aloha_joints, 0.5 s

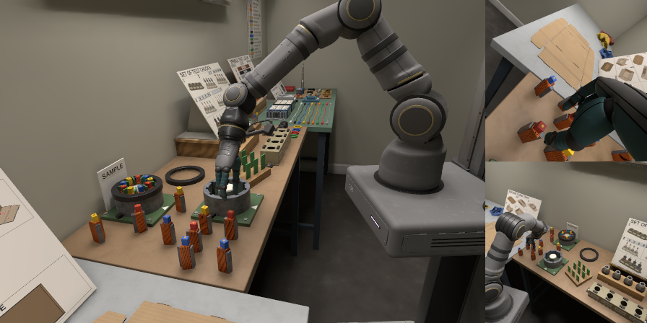R joints 35 29 32 106 31 42 -95, 487 47 950, -1 0 -100, 42 91 0, 25, tips 13 13 105, 13 66 105, 5 36 62. Torso joints 575. Base. Camera 441 656 1274, 2 -92 -38, -100 0 -5
[0.615, 0.511, 0.564, 1.844, 0.535, 0.733, -1.650, 0.31, 0.013, 0.013, 0.105, 0.013, 0.066, 0.105, 0.005, 0.036, 0.062, 0.575, 0.000, 0.000, 0.000]

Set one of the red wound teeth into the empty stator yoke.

[0.601, 0.552, 0.562, 1.833, 0.532, 0.698, -1.661, 0.32, 0.013, 0.013, 0.105, 0.012, 0.066, 0.106, 0.005, 0.036, 0.062, 0.575, 0.000, 0.000, 0.000]
